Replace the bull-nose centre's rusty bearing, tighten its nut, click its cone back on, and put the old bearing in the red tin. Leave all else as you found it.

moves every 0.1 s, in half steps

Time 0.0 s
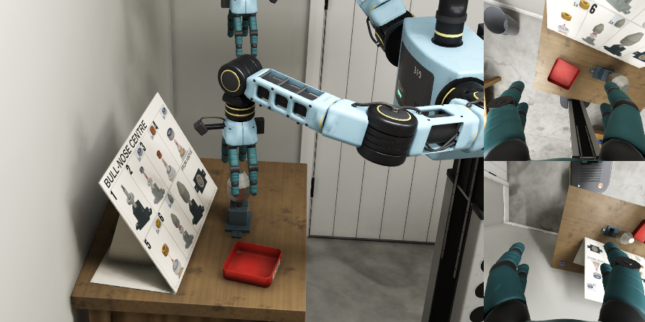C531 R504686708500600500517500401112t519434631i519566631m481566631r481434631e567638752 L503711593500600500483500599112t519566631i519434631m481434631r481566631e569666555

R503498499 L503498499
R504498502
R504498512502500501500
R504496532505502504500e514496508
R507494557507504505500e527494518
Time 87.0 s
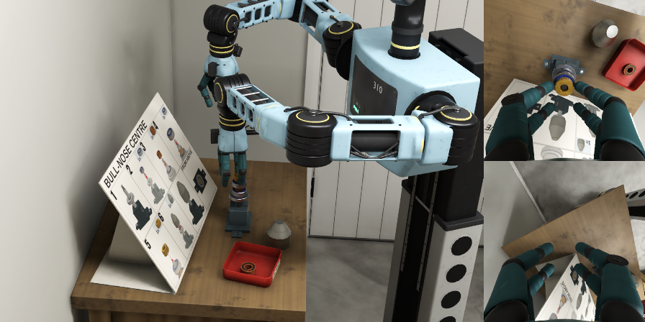C531 R492725702500600500587500450031t518477631i519524631m481524631r481476631e545677756 L499741637500600500516500401028t519522631i519478631m481478631r481522631e537678571

hold
hold
L503498499
Lt500496500i500505500m500504500r500495500
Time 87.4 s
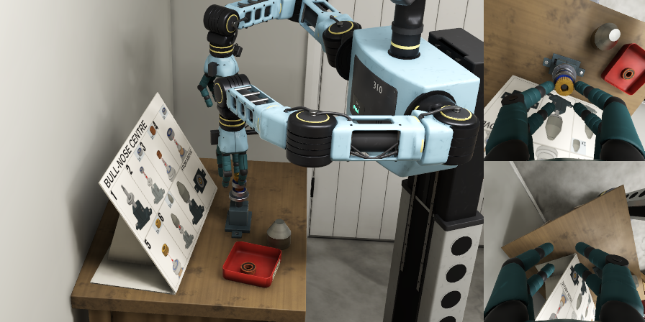C531 R491725702500600500587500450031t518477631i519524631m481524631r481476631e545677756 L499741637500600500520500402028t519522631i519478631m481478631r481522631e538678571

hold
Li500505500m500505500r500495500
Lt500501500i500501500m500504500r500496500
Lt500497499i500505498m500504498r500495498
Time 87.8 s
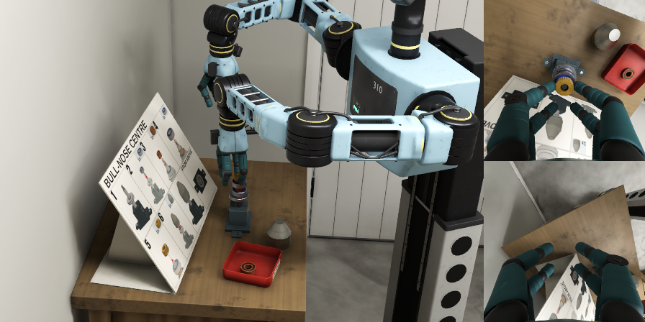C531 R491725702500600500587500450031t518477631i519524631m481524631r481476631e545677756 L499741637500600500520500402023t519520631i519480631m481483631r481516631e538678571

Lt500490497i500515494m500513495r500487495
Lt500484494i500524490m500521491r500479490
Lt500484494i500525489m500520491r500480490
L504498500500508500500t500483493i500526488
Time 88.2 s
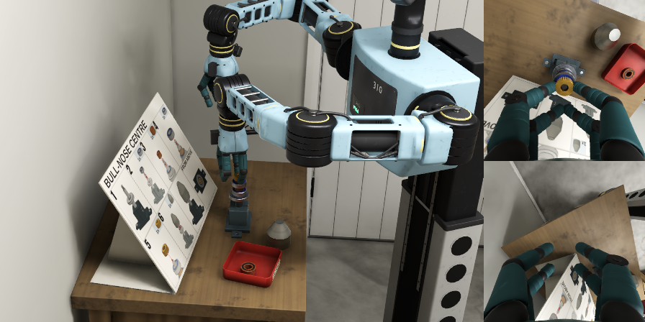C531 R491725702500600500587500450031t518477631i519524631m481524631r481476631e545677756 L499741637500600500520500402019t519518630i519482631m481494627r481505627e538678571

L504498506500550500500
L505498515500596500500
L507498520500634500500
L511498522500652500500
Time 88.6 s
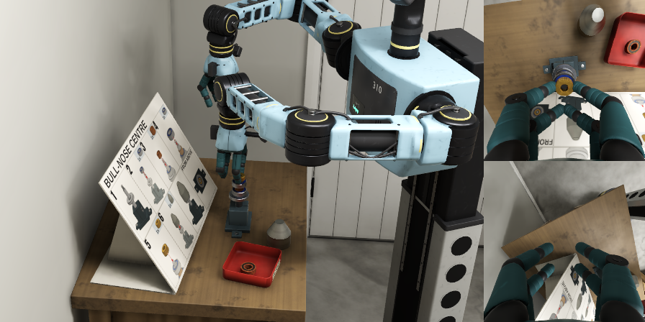C531 R491725702500600500587500450031t518477631i519524631m481524631r481476631e545677756 L499741639500600500471500404019t519517630i519482631m481494627r481505627e537678572

L518498520500660500500
L521498517500662500500
L525498512500662500500
L527498507500662500500
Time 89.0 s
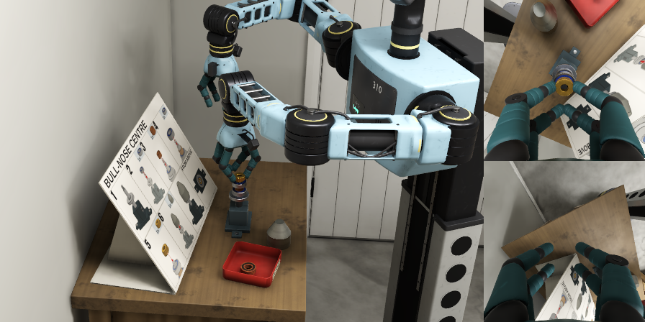C531 R491725702500600500587500450031t518477631i519524631m481524631r481476631e545677756 L502741642500600500407500462019t519517630i519482631m481494627r481505627e537679574

L530498501500662500500
L529498497500662500500
L528498490500660500500
L525498486500660500500
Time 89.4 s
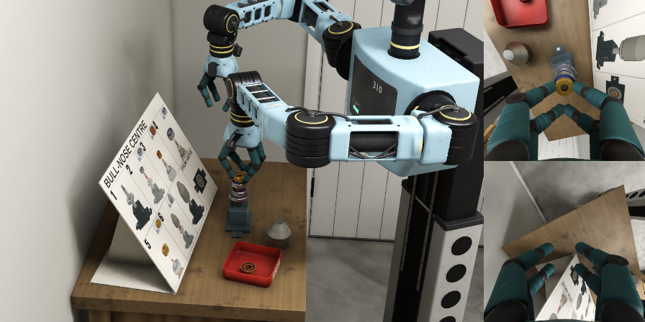C531 R491725702500600500587500450031t518477631i519524631m481524631r481476631e545677756 L506741642500600500412500547019t519518630i519483631m481494627r481505627e537679572

L521498480500662500500
L518498477500662500500
L512498475500662500500
L507498473500662500500
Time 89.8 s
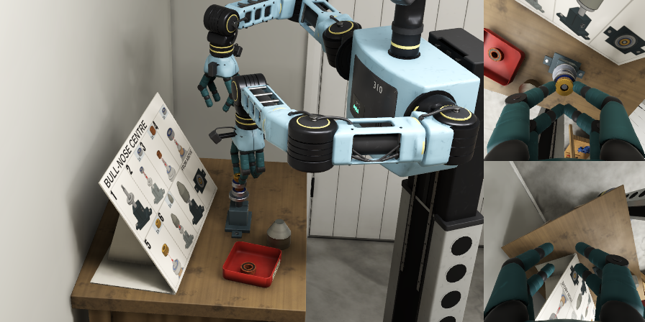C531 R492725702500600500587500450031t518477631i519524631m481524631r481476631e545677756 L508741639500600500481500598019t519517630i519483631m481494627r481505627e538679569

L501498472500662500500
L495498474500662500500
L490498477500660500500
L487498480500660500500
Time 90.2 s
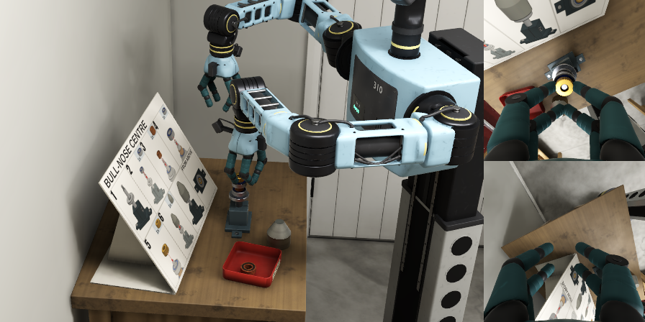C531 R492725702500600500587500450031t518477631i519524631m481524631r481476631e545677756 L507741635500600500564500577019t519517630i519483631m481494627r481505627e538679565

L483498484500662500500
L479498489500662500500
L478498495500662500500
L478498500502662501500
